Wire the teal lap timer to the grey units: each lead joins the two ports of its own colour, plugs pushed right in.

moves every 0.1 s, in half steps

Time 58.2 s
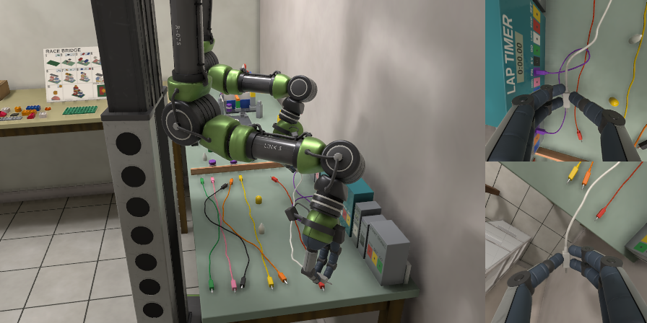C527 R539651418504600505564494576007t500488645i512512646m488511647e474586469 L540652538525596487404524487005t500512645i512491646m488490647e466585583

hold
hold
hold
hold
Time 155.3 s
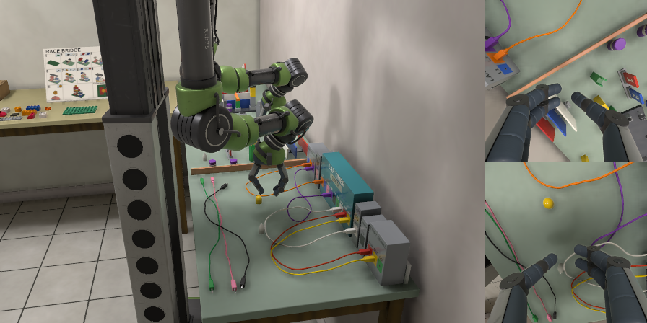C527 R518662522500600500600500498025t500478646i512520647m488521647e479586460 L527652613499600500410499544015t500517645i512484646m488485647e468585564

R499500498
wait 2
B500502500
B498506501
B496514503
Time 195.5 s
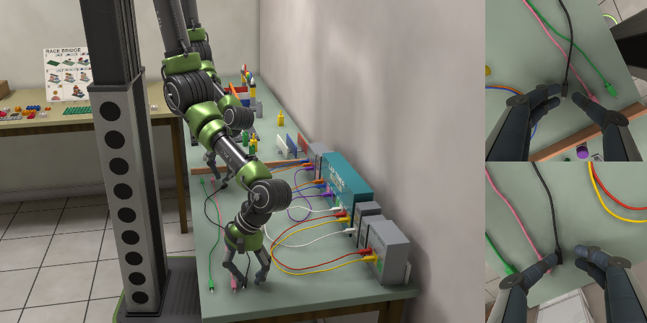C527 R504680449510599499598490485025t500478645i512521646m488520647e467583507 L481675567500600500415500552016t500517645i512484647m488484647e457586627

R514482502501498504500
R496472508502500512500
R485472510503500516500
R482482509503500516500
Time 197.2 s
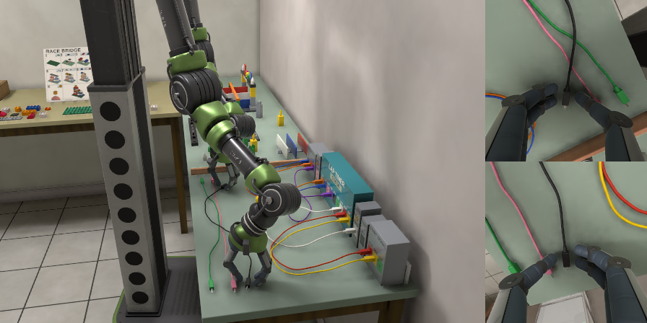C527 R503682450500600500599500489025t500478645i512521646m488520647e471581503 L482682568499600500416500554025t500522646i512479647m488479647e459585624

R497504502
hold
Rt500501500
hold
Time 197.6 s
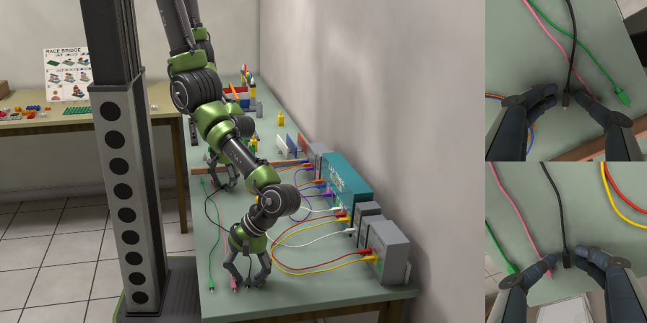C527 R503683450500600500599500489025t500478645i512521646m488520646e472581503 L482683568500600500416500554025t500521645i512479647m488479647e459585624

hold
Rt500505500i500496500m500495500 Lt500495500i500505500m500505500
hold
Ri500496500 Lt500495500i500505500m500505500
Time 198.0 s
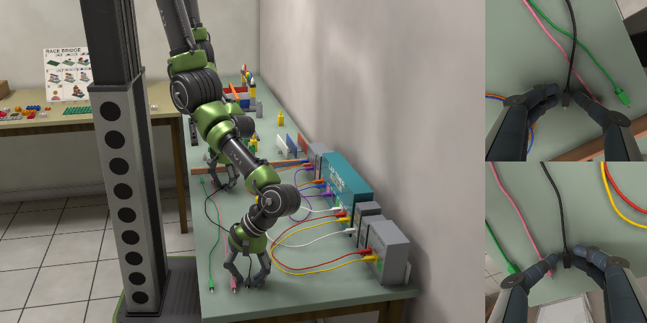C527 R502683450500600500599500489020t500481645i512518646m488518646e472581503 L482683568500600500416500554020t500519645i512482647m488482647e459585624

Rt500505500i500496500m500495500 Lt500495500i500505500m500505500
Ri500496500m500495500 Lt500495500i500505500m500505500
Rt500505500i500496500m500495500 Lt500495500i500505500m500505500
Rt500505500i500495500m500495500 Lt500495500i500505500m500505500
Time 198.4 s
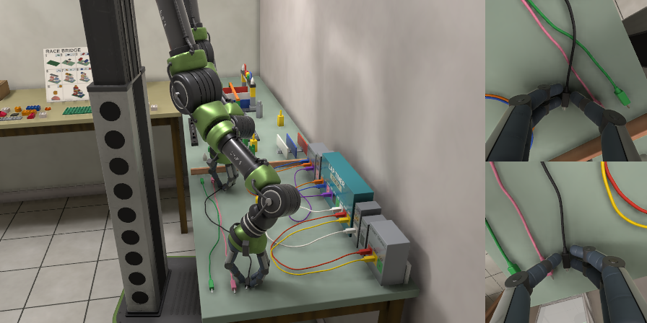C527 R502683450499600500599501489011t500485645i512514646m488513647e472581503 L482683568500600500416500554010t500514646i512487647m488487647e459585624

Rt500505500m500495500 Lt500497500i500505500m500505500
Rt500500499i500495500m500500499 Lt500499499i500501499m500501499
Rt500503499i500499499m500498499 Lt500494497i500504498m500504498
Rt500507497i500496498m500495498 Lt500490496i500507497m500507497
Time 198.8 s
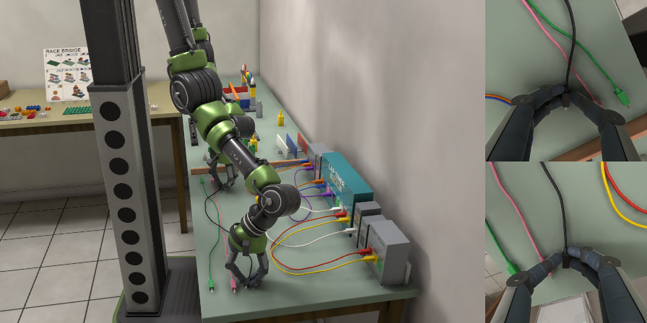C527 R502683450500600500599500489008t500486645i512511647m488511646e472581503 L482683568499600500416500554007t500513645i512489647m488488647e459585624

Rt500512495i500494497m500491497 Lt500488495i500509497m500509497
Rt500512495i500492497m500491497 Li500509497m500509497
hold
hold
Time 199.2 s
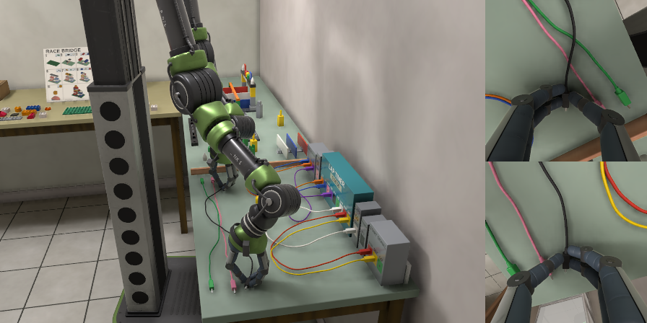C527 R503683450500600500599500489005t500488645i512511646m488510646e472581503 L482683567500600500416500554005t500511645i512490646m488489646e459585624

hold
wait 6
R498492504 L498492501
R497478505 L498480501499502498500
R498454510500494500500t500509497i500493498m500492497 L500456500496502495500t500491496i500507497m500507497
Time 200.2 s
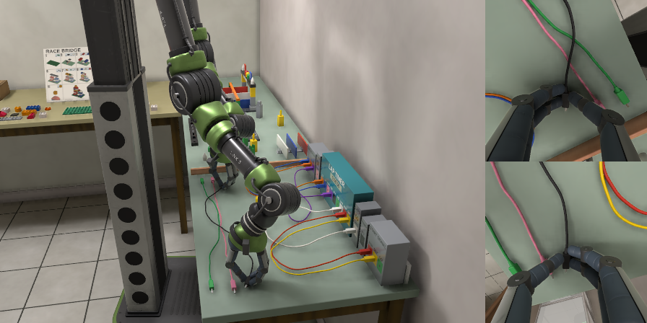C527 R502681451500600500599500489005t500488644i512511646m488511647e471581504 L482681567500600499416500554005t500511645i512490647m488489647e459585624

R501432514500486500500t500507498i500495498m500493498 L501434502492504493500t500493497i500506497m500506497
R505418519500474500500 L505420509484504487500
R507412522501464502500t500508497i500494497m500493497 L507414515475506482500t500492497
R509412524501456502500t500510496i500493497m500491496 L507414522473508478500t500491496i500508497m500508497
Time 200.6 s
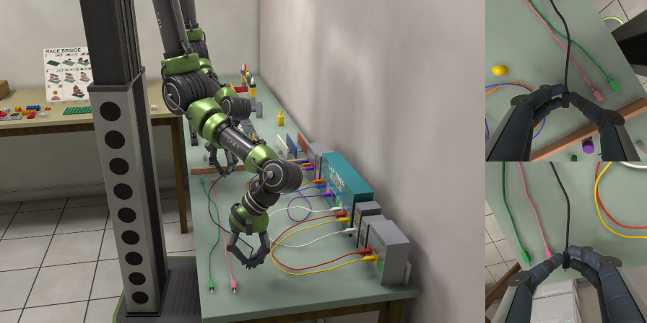C527 R503668453499600500600501504005t500488645i512511646m488511647e465584512 L483668568507599490418512556005t500511645i512489646m488488646e453586634

R512414524503452500500i500492497m500490496 L510416525473508478500t500490496i500509497m500509497
R514420527503452500500t500511495i500491497 L513420526475508479500t500489496
R518424532503452500500 L518424529478508479500
R521428539503452500500 L522428531481508482500i500509496
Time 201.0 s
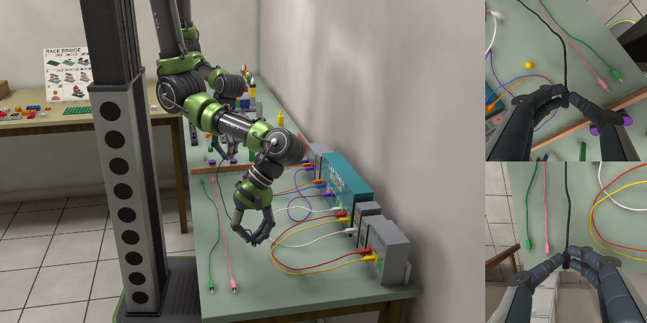C527 R506655458499600501595501531005t500489645i512511647m488511647e460585518 L486655572518595476423529557005t500511645i512489647m488488646e445586647

R527434550503450500500t500507497i500494497m500493497 L528434539485508481500t500491496i500508496m500508497
R534440562503450500500 L536442545488508482500t500490495i500509496m500509496
R542448574500450500500 L543448550492508481500t500491496i500508497m500508497
R547454585499452498500i500494498 L551456557497508480500t500493498i500507498m500507498
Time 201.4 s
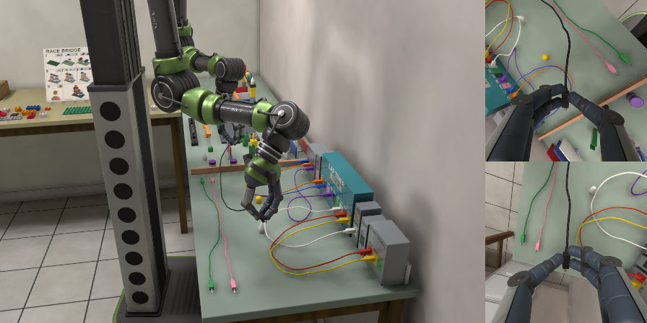C527 R512645468498600502582501557005t500488645i512511646m488511647e456586523 L492645579526591468429540558005t500511644i512489647m488488646e439584655

R552460594499452496500t500508497m500492497 L556462560499506480500t500493497
R553464596498452494500t500509496i500493497 L560464562502506480500i500507497
R552466594501454494500t500510496i500491497m500491496 L559466561503504482500t500491497i500508497m500508497
R545472582502460499500t500511496m500490496 L550472552505504483500t500490496i500509496m500509496
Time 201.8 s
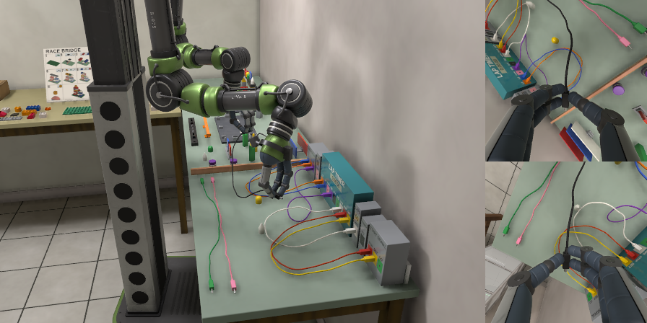C527 R521639484500600500564500577005t500489645i512511646m488511647e452586527 L502639589534588468436547561005t500511645i512489647m488488647e433583656

R540476566505468503500 L539478543504504486500t500489495m500510496
R526484546505478506500t500509497i500493497m500492497 L528484529505502491500
R518488529505486506500t500507497i500494497m500493497 L519488518t500493497i500507497m500507497
L510494510502500496500
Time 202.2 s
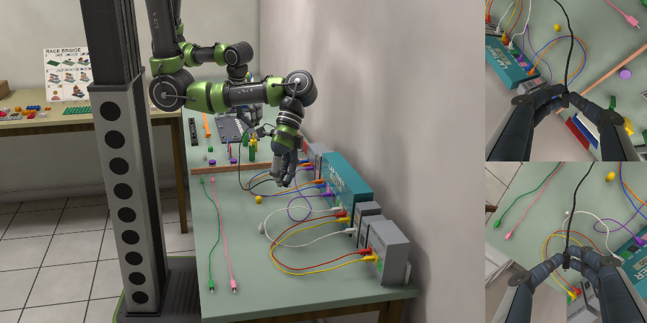C527 R526637491497600502554500584005t500488645i512511646m488511647e453586527 L507637594538587469439549563005t500511645i512489647m488488647e430583655

hold
Ri500494498
hold
R498498501
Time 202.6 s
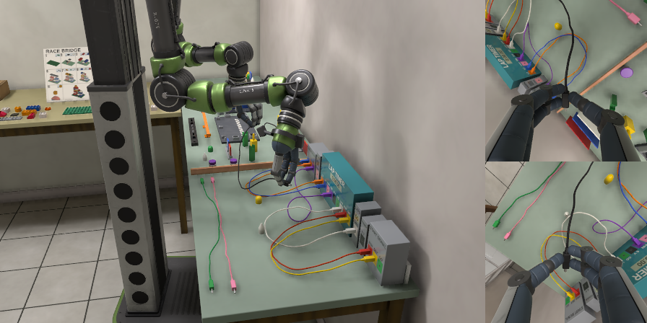C527 R526637492496600503553500585005t500489645i512511646m488511647e454586526 L508637594539587469440549563005t500511645i512489647m488488646e430582655

hold
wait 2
R499500498 L499500498
hold
hold
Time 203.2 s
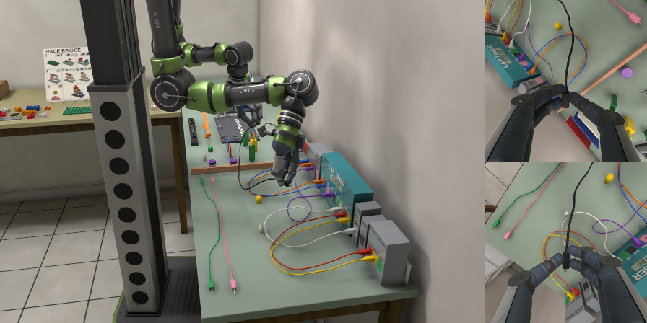C527 R526637491496600503553500585005t500489645i512511646m488511647e454586526 L508637594539587469440549563005t500511645i512489647m488488646e430583655

L497498500
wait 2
B502497498
B506487493
B513474485
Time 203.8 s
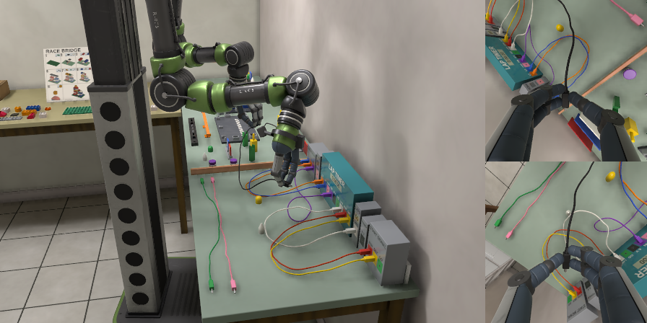C527 R526636490496600502554500584005t500489645i512511646m488511647e455586524 L508637593539587469440550563005t500511645i512489647m488488646e432583653

B519460477
B523451471
B525445468
B526444467
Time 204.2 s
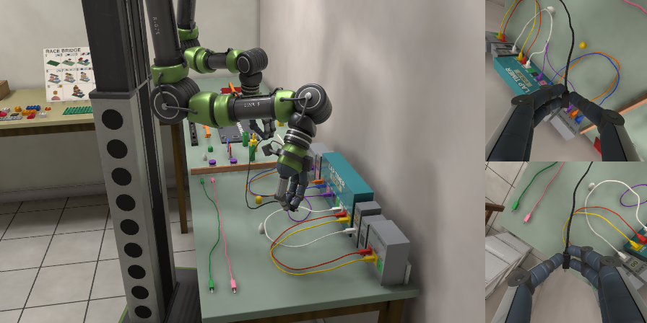C527 R527637458496600503561499579005t500489645i512511646m488511647e459586504 L519637562536587466446549568005t500511645i512489647m488488646e446583634

B525447469
B521455474
B516466480
B510479487
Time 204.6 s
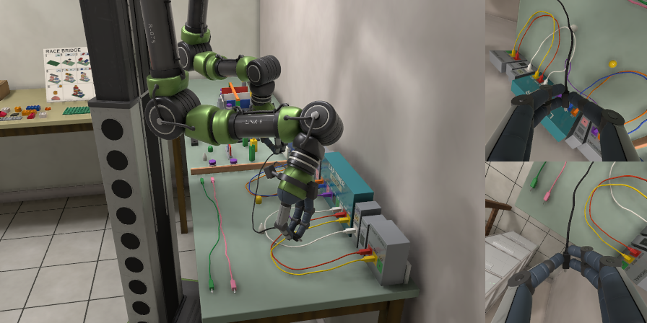C527 R526637433497600504567499575005t500489645i512511646m488511647e460586482 L525637538533587464451549572005t500511645i512489647m488488646e458582613

hold
hold
hold
hold
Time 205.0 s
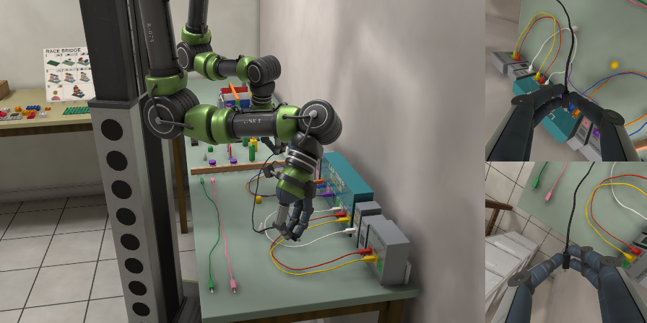C527 R525636434497600503567500574005t500489645i512511646m488511647e460586480 L525637538533587463451550572005t500511645i512489647m488488646e459582611

hold
hold
hold
hold
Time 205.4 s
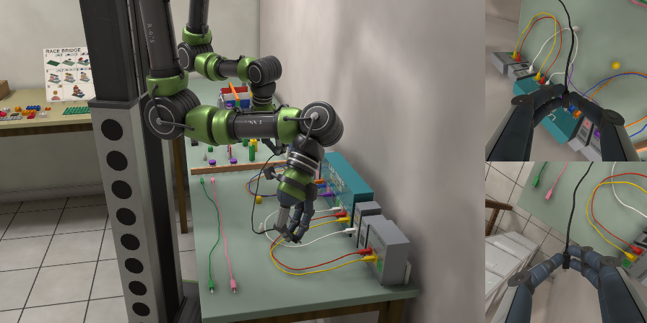C527 R526637433497600504567500574005t500489645i512511646m488511647e461586480 L525637537533587463451549572005t500511645i512489647m488488646e459583611

hold
hold
hold
R498500501
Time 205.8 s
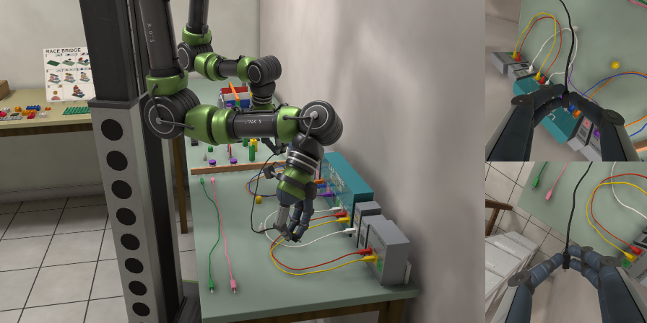C527 R526637433497600503567500574005t500489645i512511646m488511647e461586480 L525637538533587463451549572005t500511645i512489647m488488646e459582611

hold
R500500500
R504498505500496500500 L500498503
R510498512500488500500 L502498506500502500500
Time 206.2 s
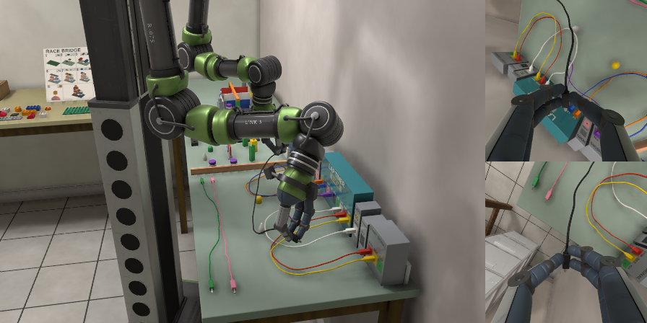C527 R526637433497600504566500575005t500489645i512511646m488511647e461586480 L526637537533587463451549572005t500511645i512489647m488488646e459583611

R520498522502478499500 L509498511502504499500
R532498531502470499500 L514500514503506500500
R544498539503460500500 L519500518504508499500
R552500546503456500500 L521502519504508499500
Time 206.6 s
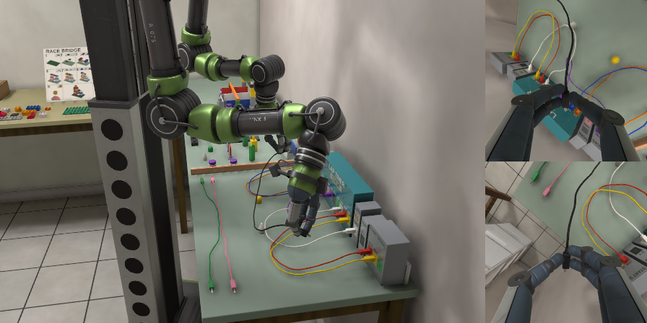C527 R531637437496600504555499584005t500489645i512511646m488511647e462586480 L528637539532587463453548574005t500511645i512489647m488488646e459583609

R558502553503452500500 L525502521504508499500
R560504559503450500500 L527504524504508499500
R565508566504450499500 L528506526507508499500
R570510572504450499500 L529512530508508501500
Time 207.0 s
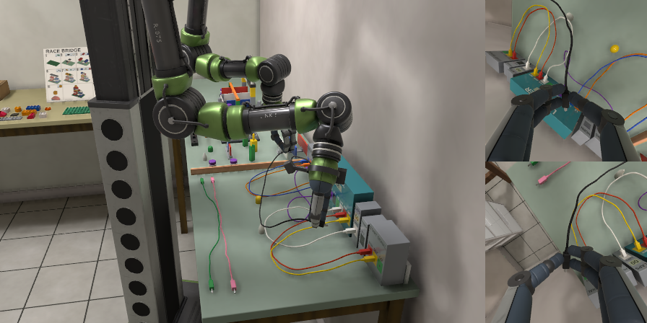C527 R542638448494600504526498597005t500489645i512511646m488511647e465586480 L533638544530588464458546578005t500511645i512489647m488488646e458583607

R578514581504450499500 L532516533511508501500
R583518587503450498500 L534520537511508501500
R588522594503450498500t500508497i500493497m500492497 L538522538512508503500
R586530595503452498500t500510496i500492497m500491497 L537526540512508506500
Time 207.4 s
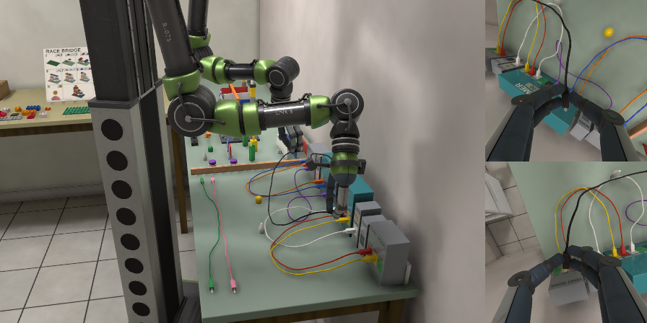C527 R556641463493600504498496600005t500489645i512511646m488511647e472585481 L539641550527591469461540583005t500511645i512489647m488488646e460584603

R577546587503454500500t500511495i500491496m500490496 L535532534512508508500
R563564570503462500500 L528540529513506510500
R541582544503472500500 L518548516513504513500
R520592522503482498500 L509550508512502511500
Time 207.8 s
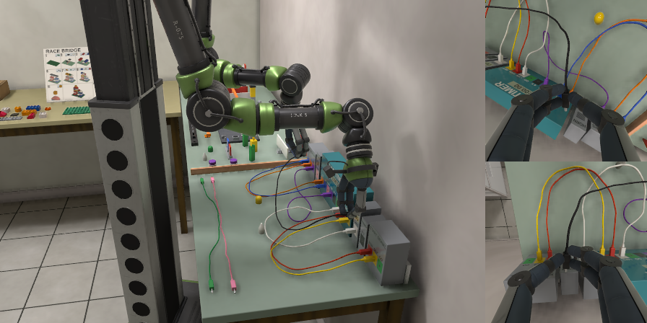C527 R566652474491600503477495597005t500489644i512511646m488511647e481583483 L543648554520594474461532587005t500511645i512489647m488488646e464585598

R506596508503488498500 L504550502507502509500
R500592503500490497500 L500548500505502506500
R498580501 L500542500
R498566501500494500500 L500536500
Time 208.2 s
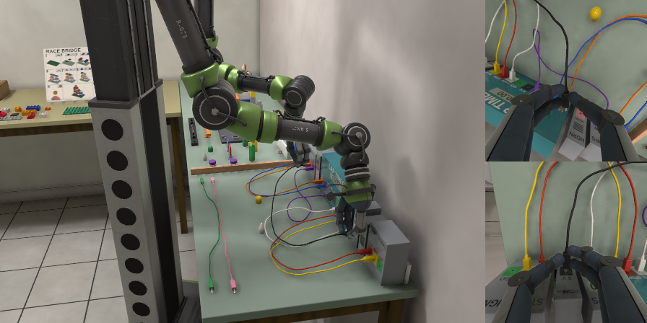C527 R567666474492600503472494596005t500489644i512511646m488511647e484582484 L544655554516596477461528588005t500511645i512489647m488488646e468586596

R498546501 L498524501
R500530500502498499500 L500516500
Rt500508497i500493498m500492497
Rt500507497i500494498
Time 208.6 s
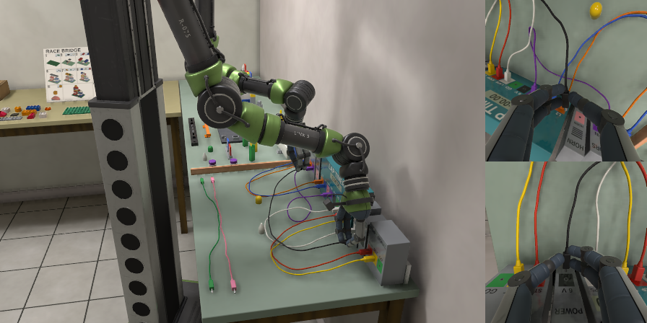C527 R567672474492600504470494595005t500489645i512511647m488511647e487582484 L544659554516596477461528588005t500511645i512489647m488488646e468586595

hold
R497500500
L498500501
hold
hold
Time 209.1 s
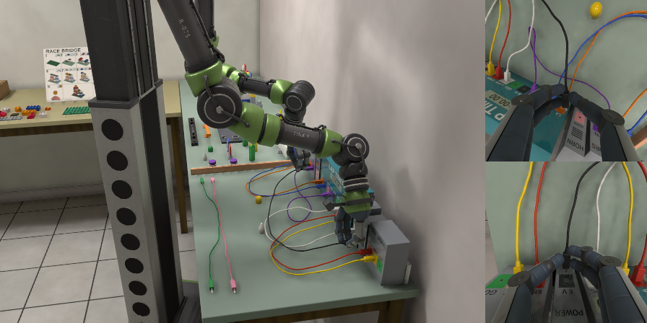C527 R567673474492600504470494595005t500489645i512511647m488511647e487582484 L544659554516596477461528588005t500511645i512489647m488488646e468586595

R502498503499498498500
R508498504499496496500
R512496506499494493500
R517496505
